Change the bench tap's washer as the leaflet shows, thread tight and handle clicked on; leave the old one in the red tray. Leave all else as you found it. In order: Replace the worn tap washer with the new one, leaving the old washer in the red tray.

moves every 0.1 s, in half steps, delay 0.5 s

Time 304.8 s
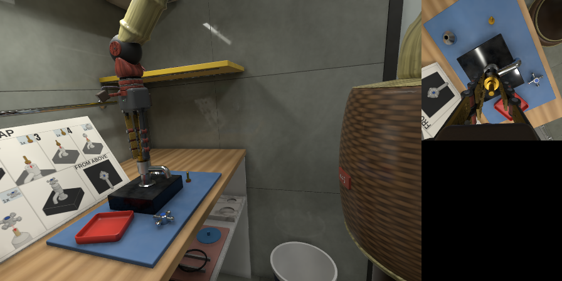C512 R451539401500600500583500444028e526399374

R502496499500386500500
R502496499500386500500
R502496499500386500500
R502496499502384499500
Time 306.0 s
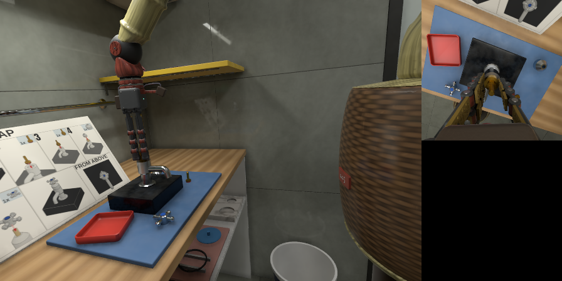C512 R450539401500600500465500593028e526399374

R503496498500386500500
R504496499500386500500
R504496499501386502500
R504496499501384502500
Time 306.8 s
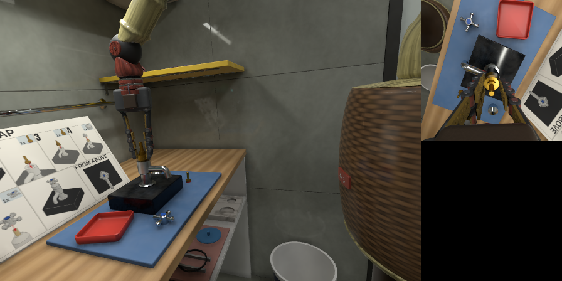C512 R450539401500600500405500470028e526399374

hold
R500498500500500500500
R500498500500508500500
R501498502500544500500
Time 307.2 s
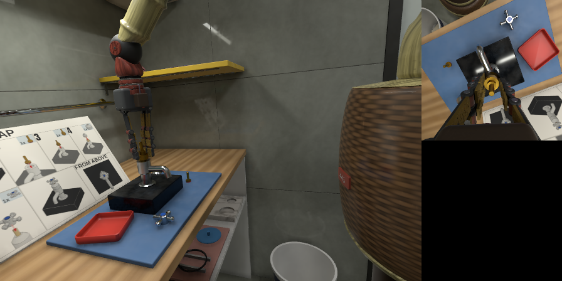C512 R451539401500600500440500420029e526399374

R503496500500586500500
R503496500500610500500
R502496499500614500500
R503496500500614500500
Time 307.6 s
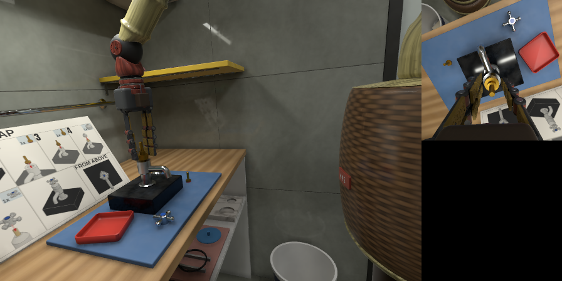C512 R451539400500600500438500422040e526399374

R503496500498614501500
R503496500498614501500
R503496500500614500500
R503498500500614500500
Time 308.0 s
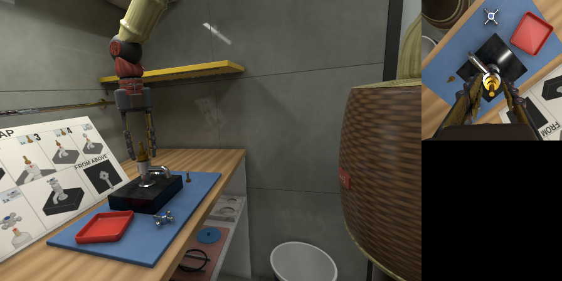C512 R451539401500600500405500469040e526399374

R502498499500614500500
R502496499500614500500
R503496500500614500500
R503496500498614501500
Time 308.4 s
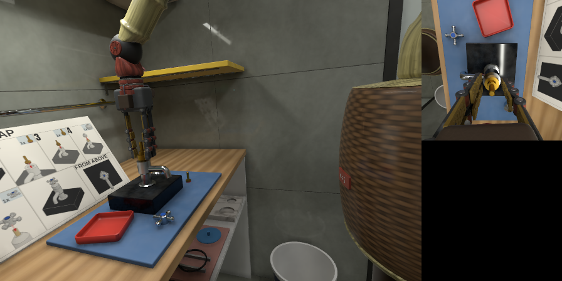C512 R451539401500600500412500547040e526399374

R503496500498614501500
R503496500498614501500
R503496500500614500500
R503498500500614500500
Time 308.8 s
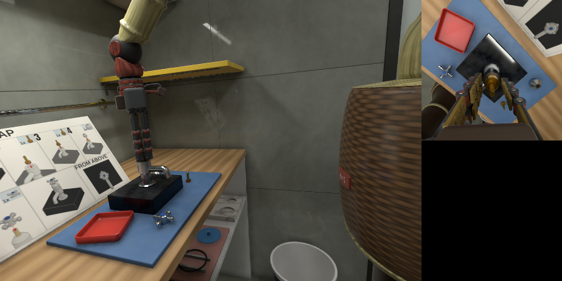C512 R450539401500600500473500596040e526399374

R502496499500614500500
R503496500498614501500
R503496500498614501500
R503496500498614501500
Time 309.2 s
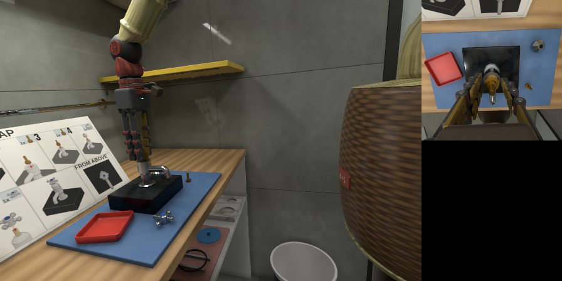C512 R451539401500600500559500581040e526399374

R502496499500614500500
R502496499500614500500
R503498500500614500500
R504498499498614501500
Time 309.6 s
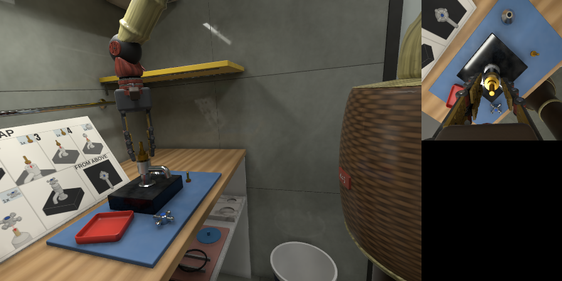C512 R450539401500600500597500523040e526399374

R503496500498614501481
R503496500500614500500
R503496500500608500500
R502498499500570500500
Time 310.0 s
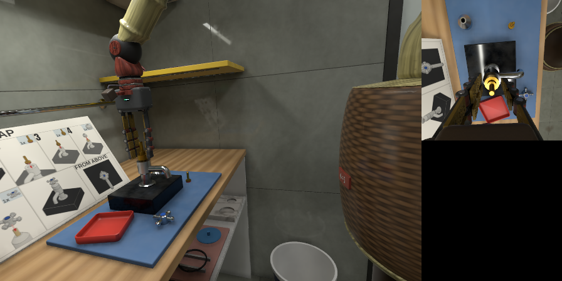C512 R450539401500600500578500437040e526399374

R502496499501528502500
hold
hold
R503496500500458500500
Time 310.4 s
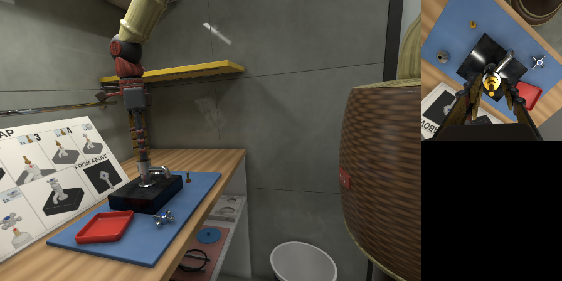C512 R451539401500600500519500402038e526400374

R503494500500416500490
R503494500500394500500
R502494499500392500500
R502494499500392500500
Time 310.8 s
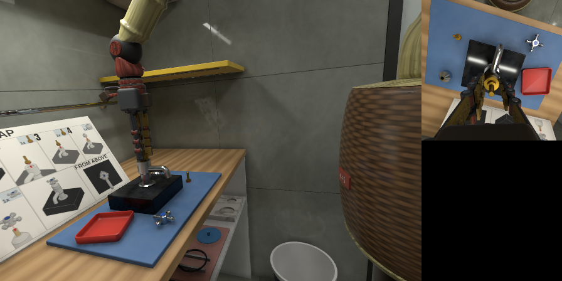C512 R451539401500600500497500400028e526399374

R502494499502392499500
R502492499502392499500
R502492499500392500500
R502492499500394500500
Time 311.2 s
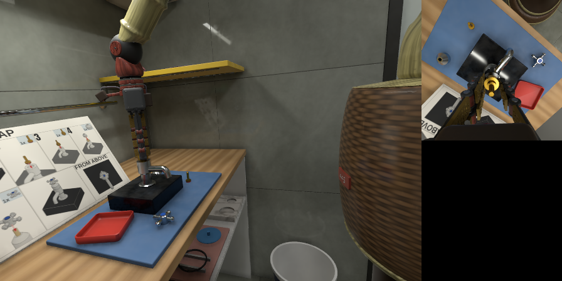C512 R451539401500600500551500414028e526399374

R502492499500394500500
R502492499500392500500
R502490499500392500500
R503490498500392500500
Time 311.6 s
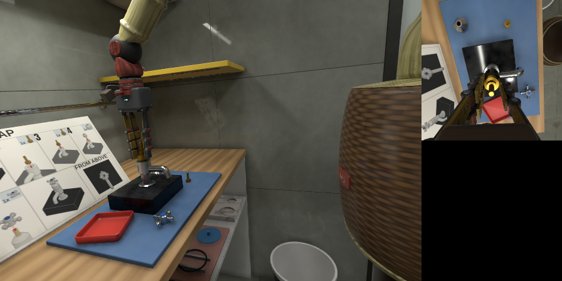C512 R451539401500600500598500483028e526399374

R503490498502392499500
R503490498502392499500
R503490498500394500500
R503490498500394500500
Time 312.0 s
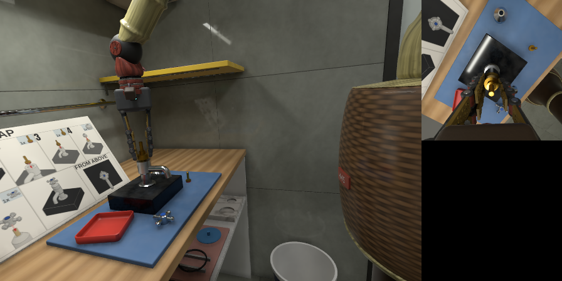C512 R451539401500600500588500547028e526399374

R503488498502392499500
R503488498502392499500
R503488498500400500500
R504488499500434500500
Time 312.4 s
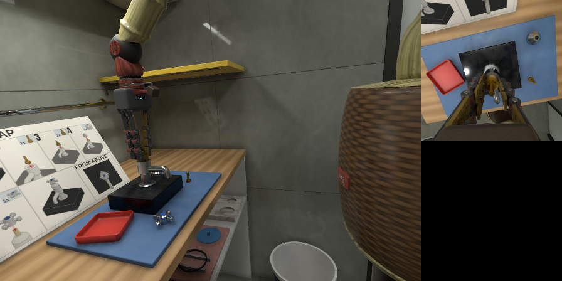C512 R450539401500600500523500597028e526399374

hold
R501500502
hold
hold
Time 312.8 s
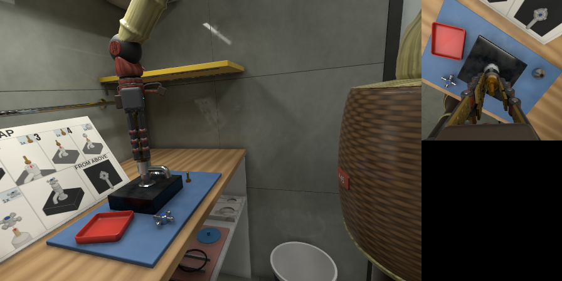C512 R450537401500600500451500587028e527398374

hold
R504474499
R505454504501504502500
R508442524501516502500
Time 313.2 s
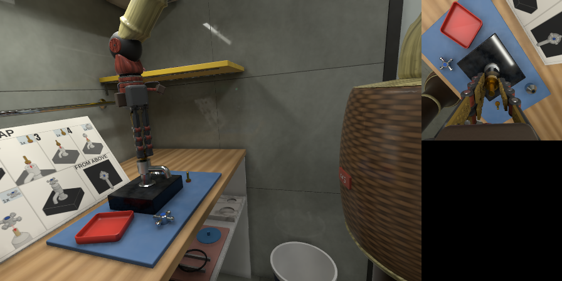C512 R450538401500600500441500581028e526399374

R518450547500528500500
R526470571499536498500
R528488584499538498500
R529504588500538500500
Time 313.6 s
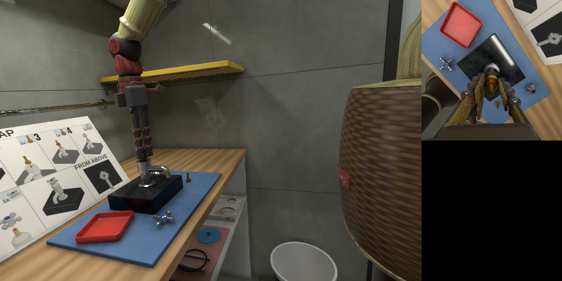C512 R451535401500600500441500581028e528396374

R528512584501538502500
R527530572500538500500
R524548562500538500500
R516566548501538502500
